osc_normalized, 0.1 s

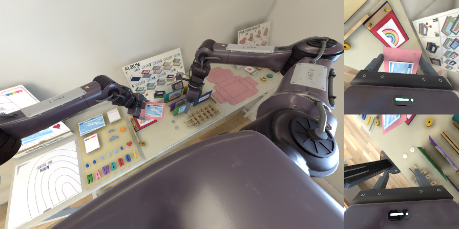R 390 -292 186, -16 37 -92, 71 -60 -37, 72. L 523 -92 144, 15 -36 -92, 73 -59 34, 99. Base. Head -31 58. Camera 115 -38 701, 45 -27 -85, -51 -86 0

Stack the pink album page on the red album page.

[-0.035, -0.063, -0.044, -0.072, -0.069, 0.173, -1.00, 0.020, 0.057, -0.029, 0.078, 0.075, 0.191, -0.60, 0.000, 0.000, 0.000, 0.000, 0.000]
